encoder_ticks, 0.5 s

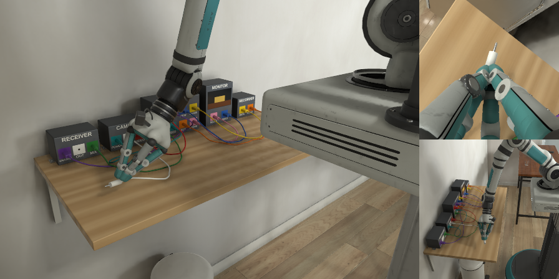R joints -23 43 121 93 38 -47, 447 331 995, 0 66 -75, 95 -23 -21, 0, tips 0 -6 150, 7 -2 151, 7 7 152, -2 7 150, -7 -1 150. Torso joints 862. Base. Camera -161 588 1336, 71 -59 -38, -63 -77 1
1788,2536,3423,3109,2479,1515,0,0,-6,150,7,-2,151,7,7,152,-2,7,150,-7,-1,150,862,0,0,2048

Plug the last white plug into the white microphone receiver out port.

1720,2495,3405,3237,2272,1707,81,0,40,106,-50,17,82,-31,-42,82,31,-42,83,50,15,83,862,0,0,2048
